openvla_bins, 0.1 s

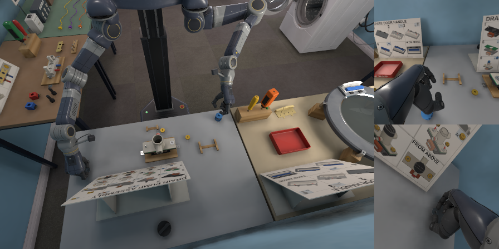R -497 231 841, -3 50 87, 20 85 -48, 7, tips 18 31 107, 18 61 108, 6 44 65, -10 41 59, -22 41 53. L 155 -70 870, -45 68 58, -56 -72 41, 16, tips 17 -26 107, 17 -69 108, 6 -44 74, -10 -40 66, -22 -39 59. Base. Camera 863, 3 -50 -86

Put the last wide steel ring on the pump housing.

142 119 123 128 128 128 0 128 128 128 128 128 128 128 128 128 128 128 128 128 128 128 128 128 128 128 128 128 41 128 128 128 128 128 128 128 128 128 128 128 128 128 128 128 128 128 128
